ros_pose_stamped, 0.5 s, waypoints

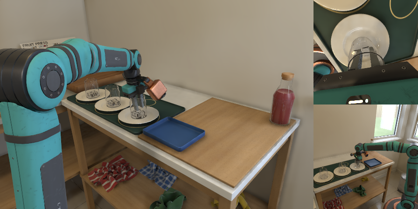R 676 237 61, 15 -1 -99, 98 -13 15, 22. Camera -60 -451 500, 72 57 -40, 61 -79 -4
pose: {position: {x: 0.6764, y: 0.2373, z: 0.0613}, orientation: {x: 0.750, y: 0.657, z: 0.051, w: 0.053}}
gripper: {position: 0.0225}

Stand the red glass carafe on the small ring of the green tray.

pose: {position: {x: 0.6840, y: 0.2028, z: 0.1474}, orientation: {x: 0.726, y: 0.681, z: 0.036, w: 0.086}}
gripper: {position: 0.0155}
